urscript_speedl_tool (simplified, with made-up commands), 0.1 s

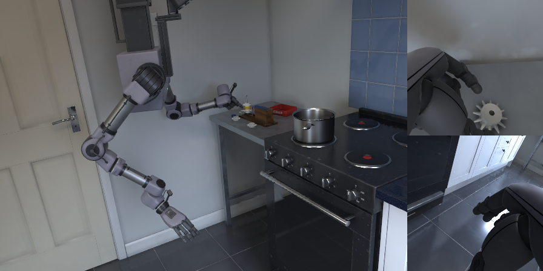R -165 879 1265, 31 95 10, 68 -15 -72, 96, tips 15 -12 123, 26 105 124, 5 106 125, -16 106 122, -40 102 103. L 169 568 2130, 67 70 23, 43 -11 -90, 33, tips 15 -13 125, 23 -79 126, 5 -44 72, -11 -40 64, -27 -38 58. Camera 1476, -3 33 94, 99 10 0

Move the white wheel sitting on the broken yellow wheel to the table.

right: speedl(in_tool([0.000, 0.000, 0.000, 0.00, 0.00, 0.00]), a=5)
right: rq_move(0)
right: set_thumb([0.000, 0.000, 0.000])
right: set_index([0.000, 0.000, 0.000])
right: set_middle([0.000, 0.000, 0.000])
right: set_ring([0.000, 0.000, 0.000])
right: set_little([0.000, 0.000, 0.000])
left: speedl(in_tool([0.013, 0.101, -0.095, -0.16, -0.02, 0.16]), a=5)
left: rq_move(171)
left: set_thumb([-0.001, -0.014, 0.000])
left: set_index([0.000, 0.000, 0.000])
left: set_middle([0.000, 0.000, 0.000])
left: set_ring([0.000, 0.000, 0.000])
left: set_little([0.000, 0.000, 0.000])
